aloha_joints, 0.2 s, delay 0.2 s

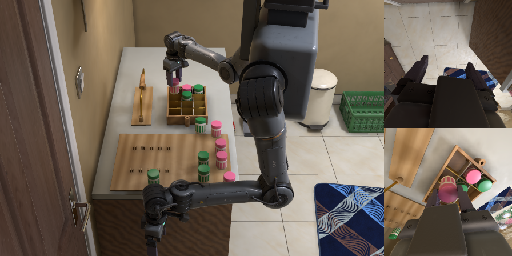R joints 22 15 34 65 -5 -92 0, 475 -566 993, 0 0 -100, -52 -85 0, 45. L joints -17 -5 17 113 7 -95 -24, 310 344 972, 0 0 -100, 0 -100 0, 94. Torso joints 669. Base. Camera -6 1328 2253, 16 -77 -62, -98 -21 1
[-0.303, -0.083, 0.292, 1.972, 0.120, -1.659, -0.423, 1.00, 0.377, 0.269, 0.598, 1.141, -0.094, -1.600, -0.002, 0.48, 0.669, 0.000, 0.000, 0.000]

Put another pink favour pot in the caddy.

[-0.303, -0.083, 0.292, 1.972, 0.120, -1.659, -0.423, 1.00, 0.379, 0.276, 0.590, 1.055, -0.090, -1.520, -0.002, 0.44, 0.669, 0.000, 0.000, 0.000]
